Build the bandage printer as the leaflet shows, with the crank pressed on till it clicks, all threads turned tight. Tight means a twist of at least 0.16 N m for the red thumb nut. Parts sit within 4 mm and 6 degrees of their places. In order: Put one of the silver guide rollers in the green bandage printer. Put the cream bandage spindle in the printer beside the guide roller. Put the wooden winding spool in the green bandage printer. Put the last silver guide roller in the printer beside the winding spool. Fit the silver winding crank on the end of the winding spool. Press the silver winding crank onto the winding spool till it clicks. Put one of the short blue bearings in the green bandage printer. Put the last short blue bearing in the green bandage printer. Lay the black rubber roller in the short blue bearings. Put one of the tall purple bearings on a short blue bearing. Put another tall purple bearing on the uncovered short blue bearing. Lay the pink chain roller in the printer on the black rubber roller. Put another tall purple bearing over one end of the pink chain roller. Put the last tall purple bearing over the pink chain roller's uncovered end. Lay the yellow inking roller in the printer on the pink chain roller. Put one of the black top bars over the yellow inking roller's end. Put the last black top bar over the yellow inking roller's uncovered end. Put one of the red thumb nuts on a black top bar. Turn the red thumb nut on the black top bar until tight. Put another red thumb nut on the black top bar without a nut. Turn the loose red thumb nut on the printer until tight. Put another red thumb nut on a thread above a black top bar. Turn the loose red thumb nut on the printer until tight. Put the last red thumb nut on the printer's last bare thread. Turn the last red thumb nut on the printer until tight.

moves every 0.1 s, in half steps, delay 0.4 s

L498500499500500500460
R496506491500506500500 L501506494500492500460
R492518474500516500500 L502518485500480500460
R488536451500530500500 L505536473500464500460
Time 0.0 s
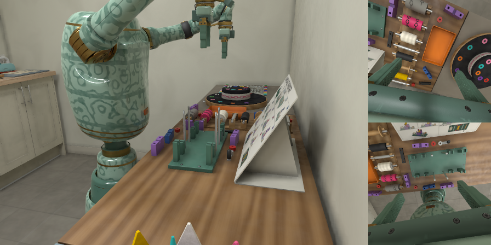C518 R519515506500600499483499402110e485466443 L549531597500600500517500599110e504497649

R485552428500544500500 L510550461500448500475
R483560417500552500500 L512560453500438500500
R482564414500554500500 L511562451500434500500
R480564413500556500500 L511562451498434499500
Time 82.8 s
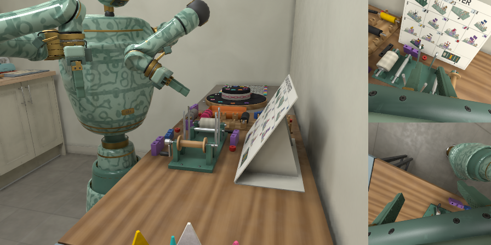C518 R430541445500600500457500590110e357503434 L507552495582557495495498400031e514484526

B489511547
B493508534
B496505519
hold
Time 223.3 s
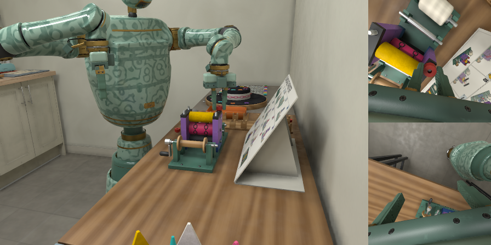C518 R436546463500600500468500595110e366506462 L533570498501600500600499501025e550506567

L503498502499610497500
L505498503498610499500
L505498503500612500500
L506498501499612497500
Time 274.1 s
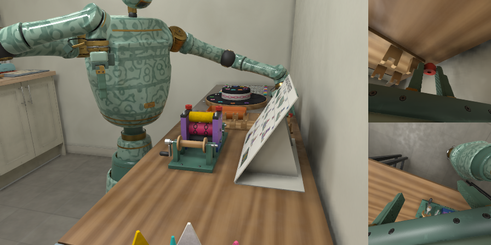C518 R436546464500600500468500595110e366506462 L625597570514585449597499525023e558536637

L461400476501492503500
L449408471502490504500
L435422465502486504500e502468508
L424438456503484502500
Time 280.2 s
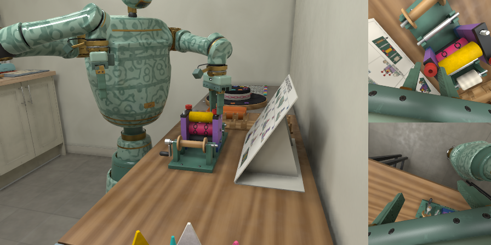C518 R436546464500600500468500595110e366506462 L528568483501600501458499591035e536519554

L501500498498606499496
L501500498498612499500
L501500498500612500500
L501500498500612500500
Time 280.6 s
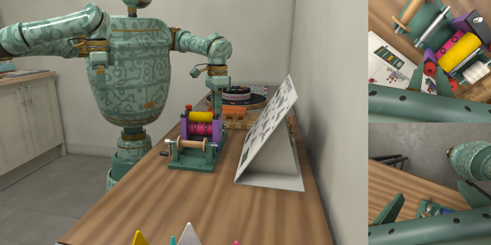C518 R436546464500600500468500595110e366506462 L529568483500600501485499599024e536520554

L500500500498614499500
L502500501498614499500e491522499
L502500501500612500500
L502500501500612500500
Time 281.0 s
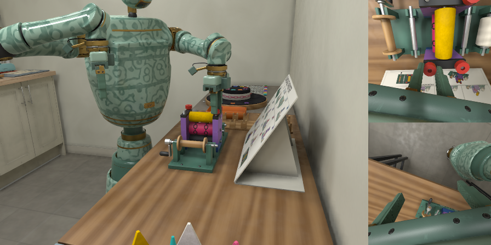C518 R436546464500600500468500595110e366506462 L528568483501600501560499580024e535523554

L502500501500612500500
L504500500501612498500
L504500500499612497500
L504500500498610499500
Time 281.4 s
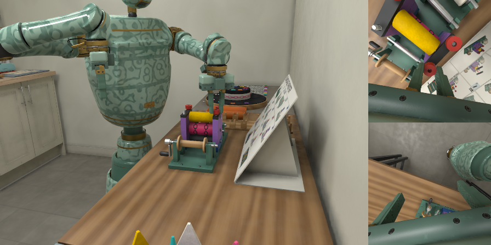C518 R436546464500600500468500595110e366506462 L528568483501600500598499519024e533526554

L504500500498610499500
L504500500499612497500
L505500499499612497500
L505500499498612499500
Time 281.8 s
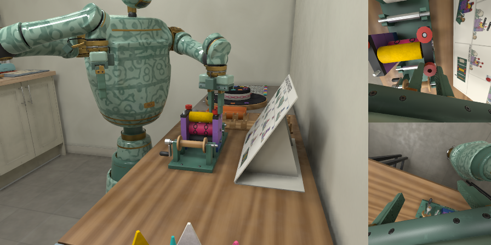C518 R436546464500600500468500595110e366506462 L528569483501600501580500440024e531529553

L505500499498612499500e489514498
L505500499498612499500
L505500499498612499500
L505500499498612499500
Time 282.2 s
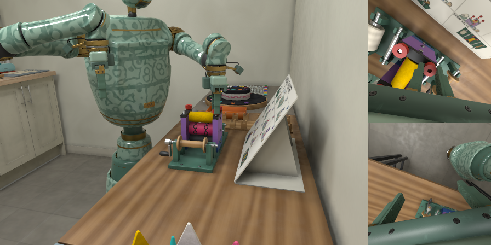C518 R436546464500600500468500595110e366506462 L528569483500600500500500400024e530531553

L504500498498612499500
L504500498498610499500e503500502
L504500498498610499500
L504500498498612499500
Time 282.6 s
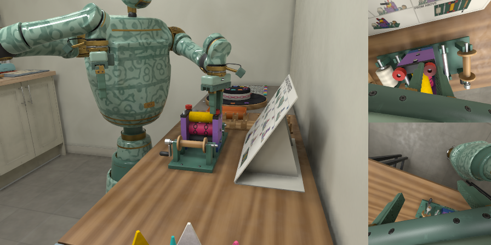C518 R436546464500600500468500595110e366506462 L528569483500600501426501432023e528533552

L504500498497610501500
L502500497497598501500
L502500497498578499500
L501500498498546499500
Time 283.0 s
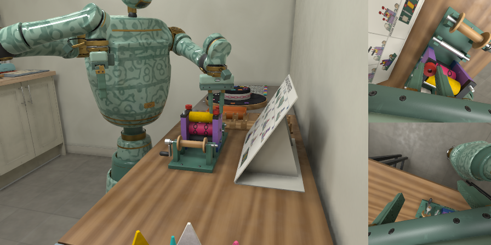C518 R436546464500600500468500595110e366506462 L528569483500600501400500508023e527533552

hold
hold
hold
L501500498498468499510
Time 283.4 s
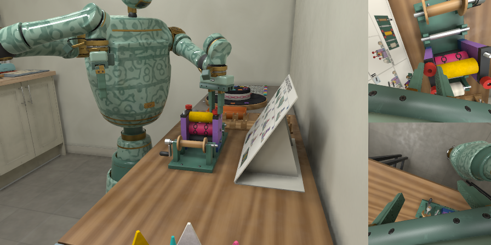C518 R436546464500600500468500595110e366506462 L528569483500600501430499571023e526534552

L501500498498432499500
L501500498500406500500
L500498500500392500500
L499498502500388500500
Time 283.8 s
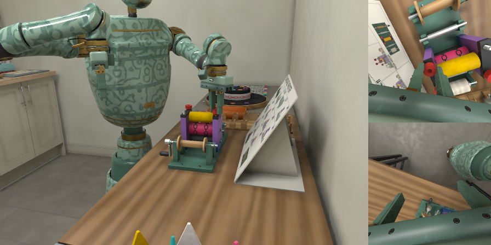C518 R436546464500600500468500595110e366506462 L528569483500600501436500576023e526534552

L499498502500386500500
L500498500500386500500
L500500500500386500500
L499500502500386500500e503498502
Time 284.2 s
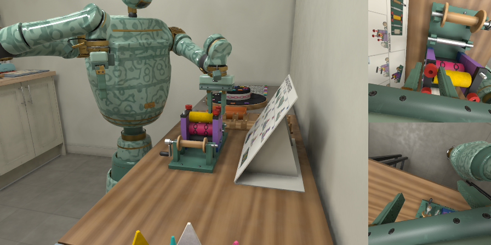C518 R436546464500600500468500595110e366506462 L528569483501600501403500524033e528533552

L499498502500386500500
L497498501500386500500
L500498500500386500500
L500500500500386500500
